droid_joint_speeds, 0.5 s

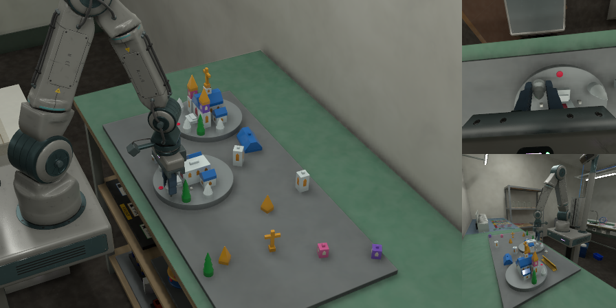R joints -26 23 -29 143 35 19 -35, 371 7 888, 0 -1 -100, -1 100 -1, 24. Torso joints 542. Base. Camera -89 -1307 2052, 35 71 -61, 90 -44 0

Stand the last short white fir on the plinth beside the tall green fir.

[0.06, 0.03, 0.07, 0.00, 0.05, -0.04, -0.05, 1.00, 0.000, 0.000, 0.000, 0.000]
